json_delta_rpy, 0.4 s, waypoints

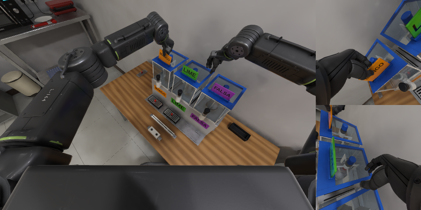R 570 -264 408, -2 1 -100, 100 -2 -2, 31, tips 12 17 105, 19 61 105, 5 61 106, -8 34 55, -18 33 50. L 686 -42 414, 21 18 -96, -70 71 -2, 0, tips 13 -34 104, 20 -45 105, 5 -45 105, -9 -36 47, -18 -35 43. Base. Head 0 57. Camera 125 -2 766, 54 0 -84, 0 -100 0

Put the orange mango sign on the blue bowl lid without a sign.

{"right": {"position": {"x": 0.0, "y": 0.4, "z": 0.1}, "thumb": {"thumb_x": 0.0, "thumb_y": -0.5, "thumb_z": 0.0}, "index": {"index_x": 0.0, "index_y": 0.1, "index_z": 0.0}, "middle": {"middle_x": 0.0, "middle_y": 0.1, "middle_z": 0.0}, "ring": {"ring_x": -0.1, "ring_y": 0.5, "ring_z": -0.4}, "little": {"little_x": 0.2, "little_y": 0.0, "little_z": 0.1}}, "left": {"position": {"x": 4.9, "y": 4.9, "z": -8.8}, "rotation": {"roll": -5.3, "pitch": 4.8, "yaw": -0.2}, "thumb": {"thumb_x": 1.6, "thumb_y": -17.5, "thumb_z": -7.2}, "index": {"index_x": -2.1, "index_y": 8.6, "index_z": -3.8}, "middle": {"middle_x": -0.5, "middle_y": 9.0, "middle_z": -4.9}, "ring": {"ring_x": -0.3, "ring_y": 0.5, "ring_z": -0.4}, "little": {"little_x": 0.4, "little_y": 0.0, "little_z": 0.0}}}
